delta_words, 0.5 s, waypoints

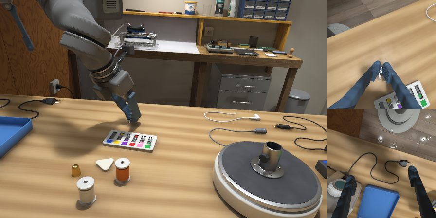R -458 144 641, 0 100 0, 91 0 41, 124. L -70 292 542, 32 87 39, 78 0 -63, 4. Camera 319, 2 44 90, 100 -5 0

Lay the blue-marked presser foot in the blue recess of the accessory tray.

R right 0 L left 36 up 10 near 64 ccw 27 close 4
